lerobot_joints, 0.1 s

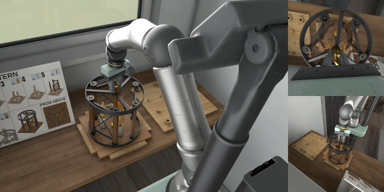R joints -33 24 -36 105 16 57 158, 522 41 1016, 0 0 -100, -23 97 0, 26. Torso joints 520. Camera -203 416 1719, 60 -44 -67, -51 -85 10
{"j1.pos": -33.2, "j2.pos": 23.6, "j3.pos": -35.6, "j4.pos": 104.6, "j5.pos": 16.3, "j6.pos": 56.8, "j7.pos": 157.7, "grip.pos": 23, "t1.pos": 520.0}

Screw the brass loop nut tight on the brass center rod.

{"j1.pos": -34.8, "j2.pos": 24.1, "j3.pos": -37.7, "j4.pos": 104.6, "j5.pos": 17.4, "j6.pos": 57.0, "j7.pos": 166.7, "grip.pos": 0, "t1.pos": 520.0}
